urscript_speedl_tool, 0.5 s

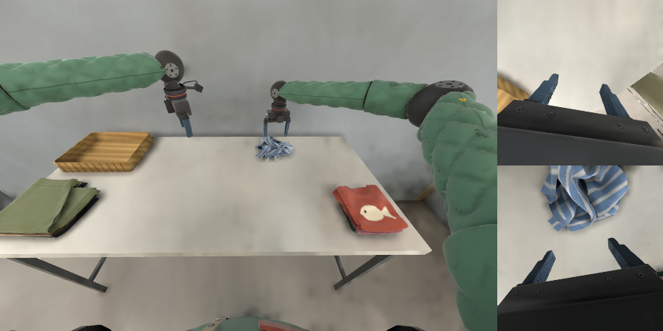R 144 465 758, 1 100 -7, 98 0 17, 100. L -241 330 570, 0 100 0, 50 0 -87, 79. Base. Head 0 42. Camera 1432, 0 68 74, 100 0 0

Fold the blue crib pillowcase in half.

speedl(in_tool([0.008, -0.018, 0.010, -0.02, 0.01, -0.28]), a=5) # right
rq_move(29) # right
speedl(in_tool([0.000, -0.001, 0.000, 0.00, 0.00, 0.00]), a=5) # left
rq_move(72) # left
set_base([0.000, 0.000, 0.000])
set_head([0.00, 0.00])
